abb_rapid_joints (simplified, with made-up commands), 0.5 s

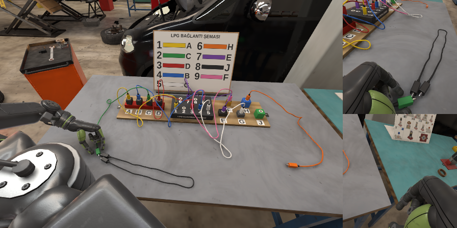R joints 102 80 -92 105 79 -64 41, 492 -394 1038, 4 17 -98, 98 -17 1, 12, tips 15 28 124, 15 66 125, 6 44 74, -10 40 66, -21 39 60. L joints 86 113 -125 83 153 -71 -70, 159 494 837, -26 -58 -77, -92 39 1, 12, tips 15 -28 124, 15 -66 125, 6 -43 74, -10 -40 66, -22 -39 59. Torso joints 405. Base. Head 39 45. Camera 83 52 1376, 55 44 -71, 63 -78 0
T_ROB_R: MoveAbsJ [102.4,80.5,-92.0,105.3,79.4,-63.9,40.9], v10, fine, tool0;
T_ROB_R: g_MoveTo 11.8;
T_ROB_R: Set_thumb [14.8,27.8,124.1];
T_ROB_R: Set_index [15.1,65.6,125.3];
T_ROB_R: Set_middle [6.2,43.6,74.4];
T_ROB_R: Set_ring [-10.0,40.0,66.1];
T_ROB_R: Set_little [-21.3,38.7,59.5];
T_ROB_L: MoveAbsJ [86.2,112.6,-125.3,83.2,152.6,-71.4,-70.1], v10, fine, tool0;
T_ROB_L: g_MoveTo 11.8;
T_ROB_L: Set_thumb [14.9,-27.8,124.2];
T_ROB_L: Set_index [15.3,-66.0,125.1];
T_ROB_L: Set_middle [6.3,-43.1,73.7];
T_ROB_L: Set_ring [-9.8,-40.5,65.7];
T_ROB_L: Set_little [-21.7,-38.8,59.1];
Set_torso [404.7];
Set_base [0.0,0.0,0.0];
Set_head [39.0,45.3];

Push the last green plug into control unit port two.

T_ROB_R: g_MoveTo 11.5;
T_ROB_R: Set_thumb [14.7,27.9,124.1];
T_ROB_R: Set_index [14.4,66.1,124.8];
T_ROB_R: Set_middle [6.1,43.6,74.6];
T_ROB_R: Set_ring [-10.1,40.8,65.8];
T_ROB_R: Set_little [-21.1,38.6,59.5];
T_ROB_L: MoveAbsJ [86.3,112.6,-125.5,83.4,152.6,-71.2,-70.2], v10, fine, tool0;
T_ROB_L: g_MoveTo 4.9;
T_ROB_L: Set_thumb [14.9,-32.8,124.2];
T_ROB_L: Set_index [15.3,-62.0,125.1];
T_ROB_L: Set_middle [6.2,-43.2,73.5];
T_ROB_L: Set_ring [-9.8,-40.5,65.4];
T_ROB_L: Set_little [-21.5,-38.8,59.1];
